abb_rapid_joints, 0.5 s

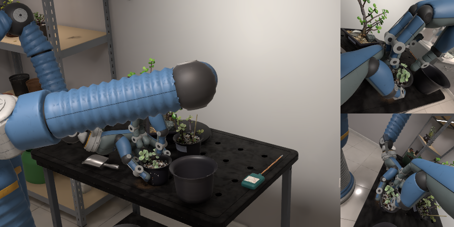R joints 112 56 56 104 -47 -44 -58, 596 -237 143, 0 7 -100, 15 99 7, 54, tips 27 35 198, 42 115 199, 11 115 199, -18 64 107. L joints 109 -11 29 105 -14 49 42, 603 -242 53, 0 -82 -58, -100 1 0, 81, tips 26 -19 198, 42 -126 200, 11 -126 199, -19 -68 90. Torso joints 271. Camera -596 -1310 949, 71 58 -40, 61 -79 -6
T_ROB_R: MoveAbsJ [111.6,55.9,56.4,104.5,-46.7,-43.9,-57.6], vmax, fine, tool0;
T_ROB_R: g_MoveTo 53.6;
T_ROB_R: Set_thumb [26.6,35.2,197.5];
T_ROB_R: Set_index [41.6,114.9,199.5];
T_ROB_R: Set_middle [10.8,114.6,199.1];
T_ROB_R: Set_ring [-18.3,64.2,106.8];
T_ROB_L: MoveAbsJ [109.0,-11.5,29.1,104.7,-14.3,49.5,42.3], vmax, fine, tool0;
T_ROB_L: g_MoveTo 81.1;
T_ROB_L: Set_thumb [26.0,-18.9,198.1];
T_ROB_L: Set_index [42.0,-126.0,199.7];
T_ROB_L: Set_middle [11.2,-125.8,199.4];
T_ROB_L: Set_ring [-18.5,-68.2,90.0];
Set_torso [270.9];

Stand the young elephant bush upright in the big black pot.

T_ROB_R: MoveAbsJ [108.5,55.7,55.8,104.3,-47.4,-40.9,-59.5], vmax, fine, tool0;
T_ROB_R: g_MoveTo 54.2;
T_ROB_R: Set_thumb [26.7,34.8,197.6];
T_ROB_R: Set_index [41.6,115.0,199.5];
T_ROB_R: Set_middle [10.8,114.8,199.1];
T_ROB_R: Set_ring [-18.3,64.2,106.9];
T_ROB_L: MoveAbsJ [108.9,-11.4,29.1,104.8,-14.4,49.5,42.3], vmax, fine, tool0;
T_ROB_L: g_MoveTo 66.2;
T_ROB_L: Set_thumb [27.5,-35.7,197.1];
T_ROB_L: Set_index [41.4,-117.9,198.9];
T_ROB_L: Set_middle [11.0,-118.3,197.6];
T_ROB_L: Set_ring [-18.5,-68.3,90.0];
